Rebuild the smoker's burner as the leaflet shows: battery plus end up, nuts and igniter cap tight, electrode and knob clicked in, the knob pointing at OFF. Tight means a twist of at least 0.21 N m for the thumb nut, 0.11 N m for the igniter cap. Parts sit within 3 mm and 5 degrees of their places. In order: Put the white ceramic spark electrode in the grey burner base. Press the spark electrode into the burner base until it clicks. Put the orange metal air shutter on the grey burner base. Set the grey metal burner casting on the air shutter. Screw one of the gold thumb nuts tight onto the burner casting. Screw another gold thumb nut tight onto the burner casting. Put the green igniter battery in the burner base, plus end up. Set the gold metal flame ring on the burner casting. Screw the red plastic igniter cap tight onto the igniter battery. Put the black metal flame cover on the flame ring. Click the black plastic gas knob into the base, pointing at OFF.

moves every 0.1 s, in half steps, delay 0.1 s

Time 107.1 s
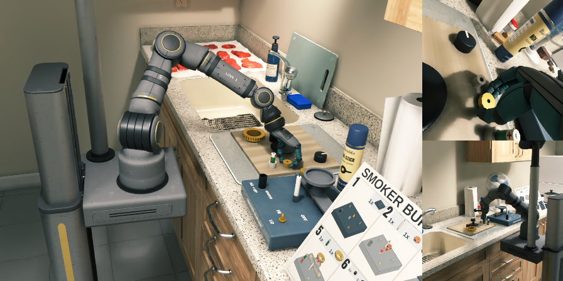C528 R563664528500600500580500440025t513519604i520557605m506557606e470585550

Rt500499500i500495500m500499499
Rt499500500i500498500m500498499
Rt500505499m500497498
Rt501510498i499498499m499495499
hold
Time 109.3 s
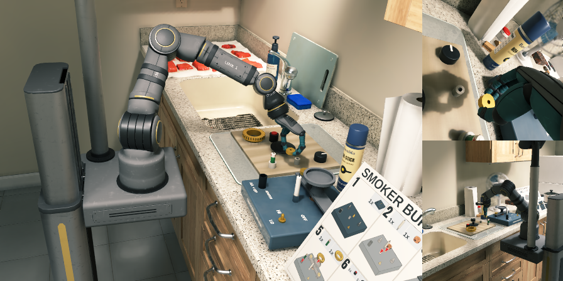C528 R564650523500600500583500444021t513520604i520554605m505554606e467578542

R524438389500466500500
R524446382500464500500t499508499i500496499m501494498
R524456378500464500500t499509499
R526462375499462498500t499511498i499495499
R527470373499462498500i499496499
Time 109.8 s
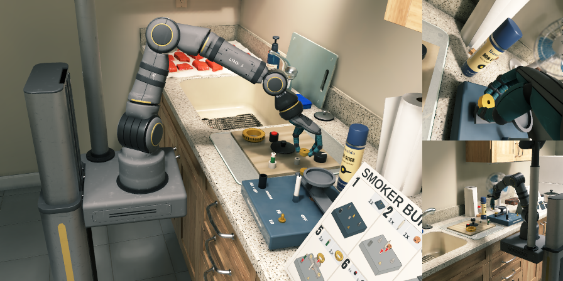C528 R569639499499600500595501468021t512520604i520553605m506554606e470567519

R529480372499462498500t500510498i499497499m499494498
R528490370499462498500t501511497
R526496371499464498500m499493497
R522504385499464498500
R520514403499464498500i499496499
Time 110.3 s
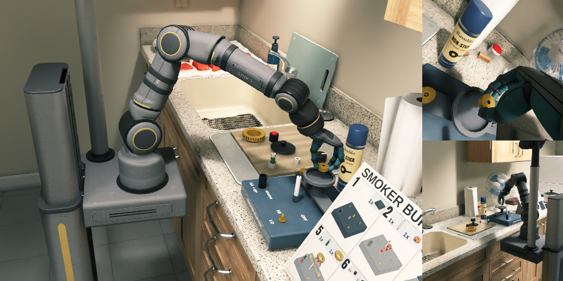C528 R575634472500600500600500496020t512521604i520553605m505554606e481569506

R515530425499468498500
R511544446499476498500e547534465
R506552466499482498500
R502550482499484498500
R500534494t501509498m500494498
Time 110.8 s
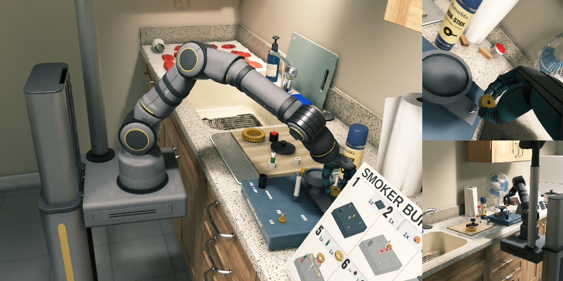C528 R578641456501600500598499518020t512521604i520553605m505554606e493577497

Rt501507499i500497499m500495498
R500504500
hold
hold
hold
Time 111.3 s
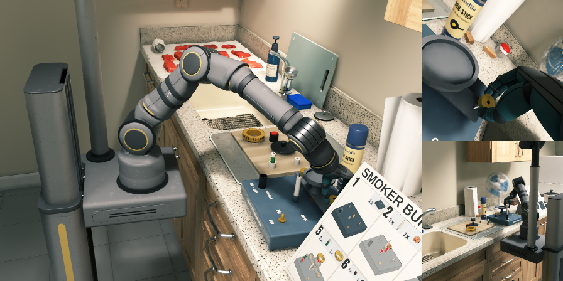C528 R578646455502600499597499523021t513520604i520553605m505554606e495578495

hold
R498500501
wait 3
R503502501
R503504501
R503508501
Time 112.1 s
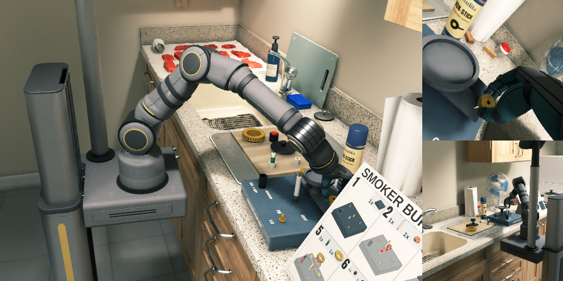C528 R578646455502600499597499523021t513520604i520553605m505554605e495578495

R500510500
R500512500
R500514500
R500516500
R500516500
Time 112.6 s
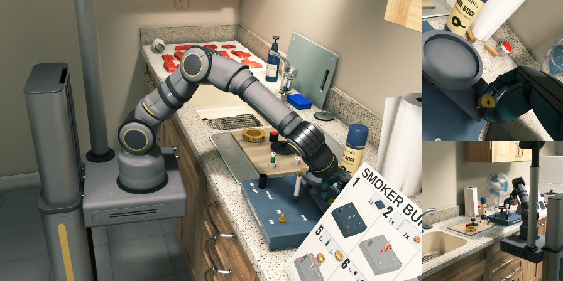C528 R578649455502600499597499522021t513520605i520553605m505554605e495578495

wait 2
Rt500510498m500496499
Rt500511497
Rt500512497i499497499m500495498
Rt500509498m500496499
Rt500502500i500499500m500498500
Rt500499500i500501500m500501500
Rt500498500
Rt500498500i500502500m500502500
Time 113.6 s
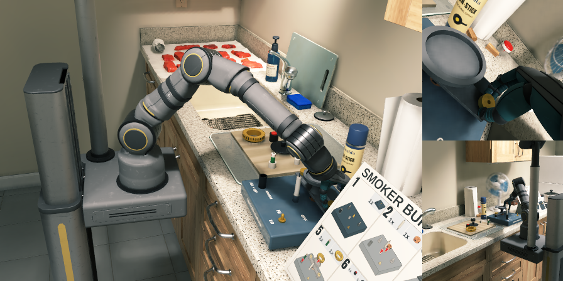C528 R578650455502600499597499522023t513519604i520554605m506555606e495579495

Rt500498500i500503500m500503500
Rt500497500i500503500m500503500
Rt500498500i500503500m500503500
Rt500501500i500503500m500503500
hold
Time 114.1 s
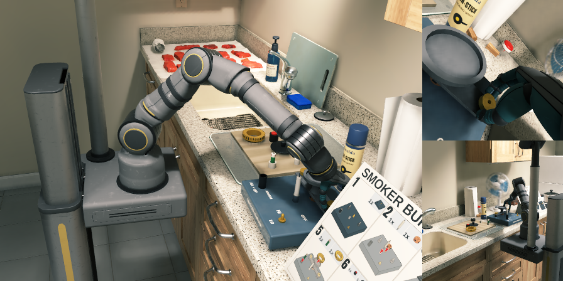C528 R578650455502600499597499523030t513516604i520558605m506559606e496579495

R503500503t500502500i500502500
R510498516501500502500
R512496530501500504500t500501500
R487496530
R459496516t501504499
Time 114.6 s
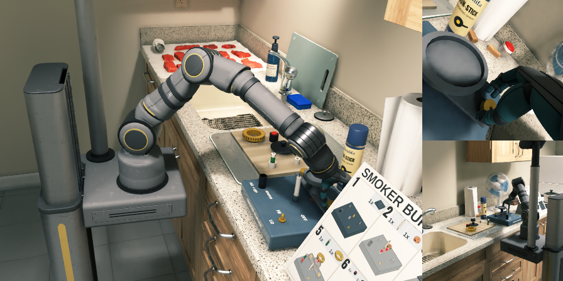C528 R579650458500600500597500523033t512515605i520560605m506560606e496579495

R462498487
R485498461t500501500
R504502444
R510502435m499495498
R528502457m498492498
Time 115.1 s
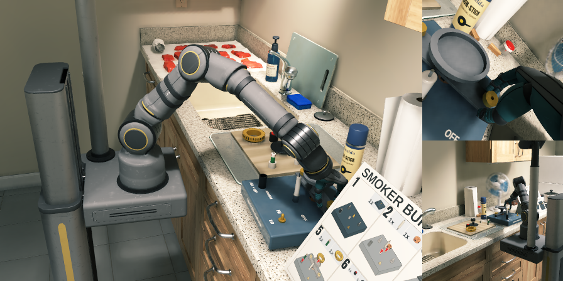C528 R575650454500600500597500523033t513518604i521564606m506565607e494577495

R546502485i498494499
R538500519i499493499m500499500
R515500539i500498500m500501500
R497498547
R491500549e485482530
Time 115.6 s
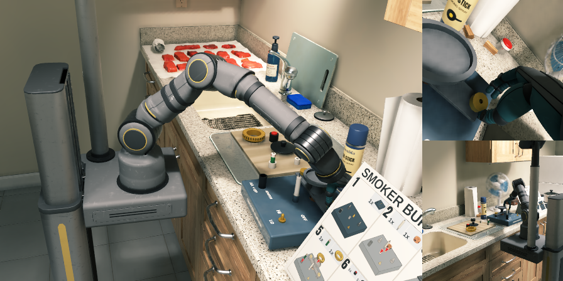C528 R580650454500600500597500522031t509516604i520559605m505559605e498582493

R472500541t505504500i500501500
R453500524t507508500
R461498490
R485500461t501502500
R504500442t499499500
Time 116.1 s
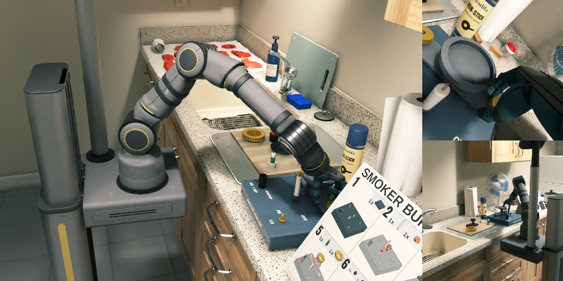C528 R574650459500600500597500523029t514520605i520560605m505563605e492576497

R509502434
R528502457t499499500m499493499
R546502487i498493500
R538500519i498492500m500499500
R515500537i500498500
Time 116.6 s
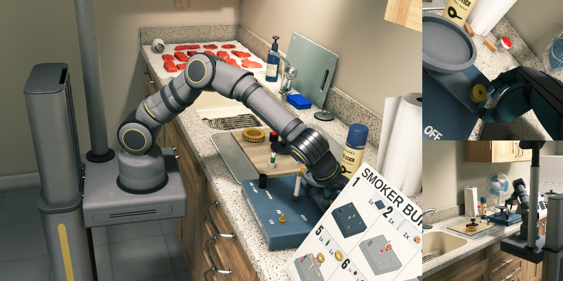C528 R580650451500600500597500523029t513518605i520561606m505559605e498582492

R496500546
R493500549
R472500543t505504500i500501500
R454498526t506507500
R460498493t504507499
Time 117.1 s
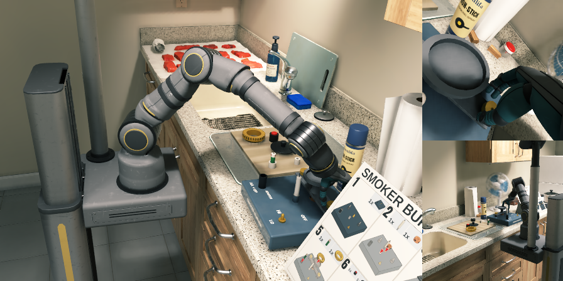C528 R577650459500600500597500523031t512516605i520560605m505560605e496579496

R485500461t501502500
R504500442t499500500
R510502435
R528502457t499499500m499493499e534532482
R546502485i499494499m500495499e538536494
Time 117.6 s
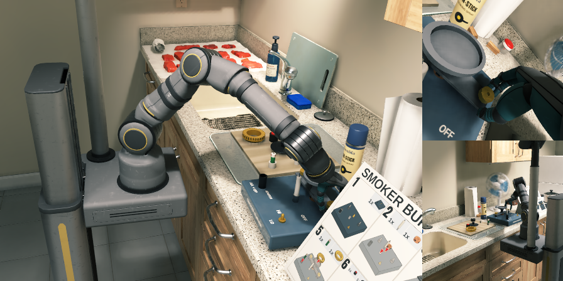C528 R575650452500600500597500523032t513519605i521567606m505562606e495579493

R537500517i499493499m500499500
R515500537i500498500
R497500547m500501500
R493500549i500501500
R474500542t505503500
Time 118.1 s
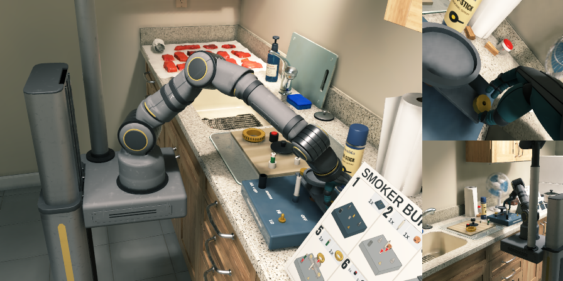C528 R580650455500600500597500522033t508514605i520560605m505560605e498581494

R453498524t507507500
R459500491t505507499
R483500461t501502500
R504500444t499500500
R510500435
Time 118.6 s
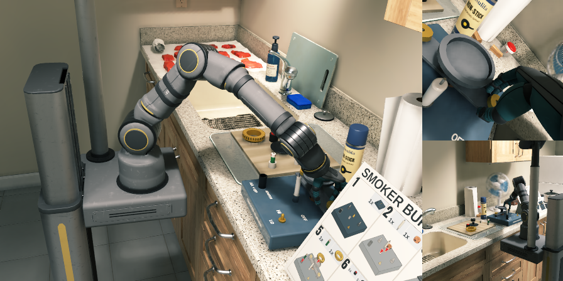C528 R574650457500600500597500523031t514519604i520560605m506566606e493577496

R528500457m499492499
R546502485i498494500
R537502517i498493499m500499500
R515502537i500498500m500501500
R497500547
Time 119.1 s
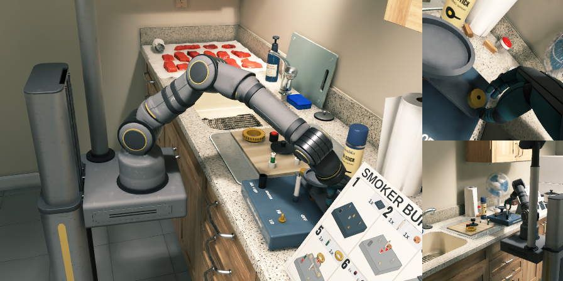C528 R581650452500600500597500523028t513518605i519559605m505559605e499582492

R494498551
R474498542
R453498524t506507500
R461500490t504507499e480482504
R483500461t501502500
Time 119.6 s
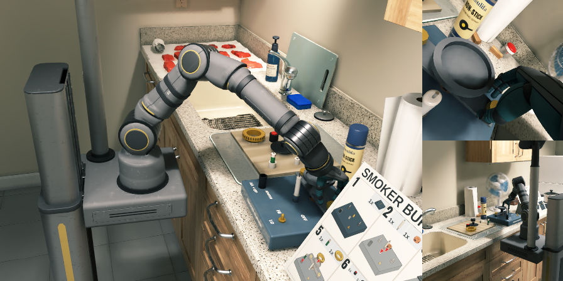C528 R575650460500600500597500522029t513518605i520560605m505560605e493577497

R504500444t499500500
R505500433m499496499
R500500449m499492498
R496502470
Ri498490499m500499500
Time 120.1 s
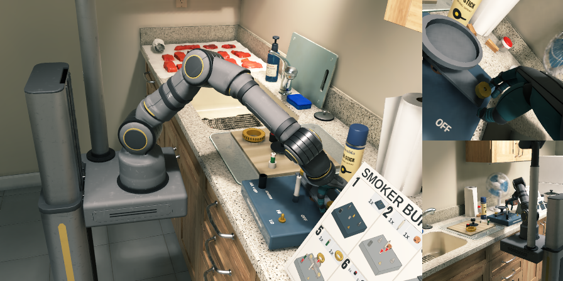C528 R575650450500600500597500523032t513519605i521568606m505560605e496579493

Ri498490498
R497500499i498489498
Ri499490498m500501500
Ri500491498
Ri500492499
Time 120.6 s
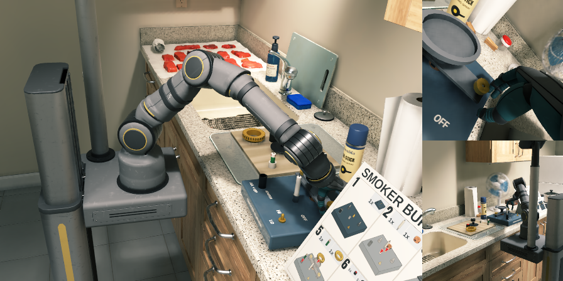C528 R575650449500600500598500522029t513519605i519561605m505560605e496580492

hold
Ri501493499
hold
Ri501495499
R508498506i501496499
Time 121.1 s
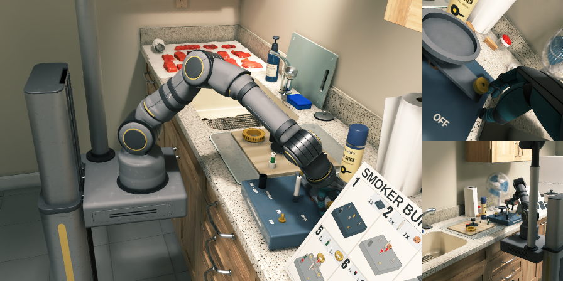C528 R575650449500600500598500522028t513519605i519558605m505560605e496580492

R534500514
R548500524i501497499
R533500535i501501500
R508500542i500504501
R497498547i500505501
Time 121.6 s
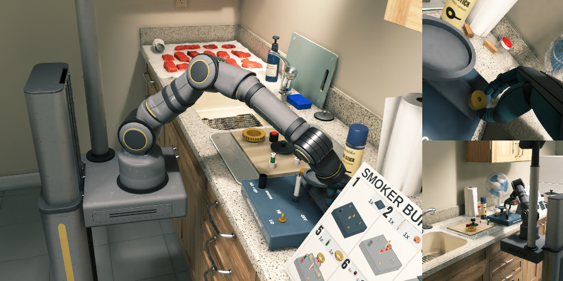C528 R581650453500600500597500522027t511518605i521555604m505560605e499582493

R489498548t504501500
R467500539t507504500
R453500516t507508499i500501500
R466500480
R491500454t500501500
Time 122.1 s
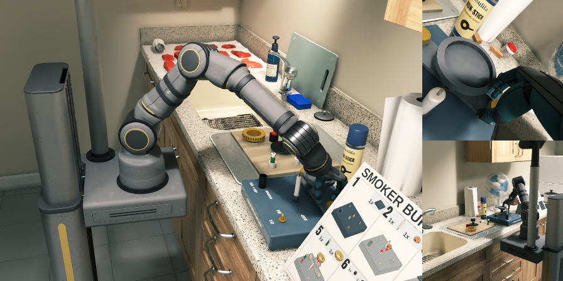C528 R574650459500600500597500522029t514519604i520559605m505560605e493577497

R505500439
R516500440t498499500m499494499
R534500463i499498500m499492499
R547502495i498493499m500496499e535532497
R532502525i498495500m500499500e517512513
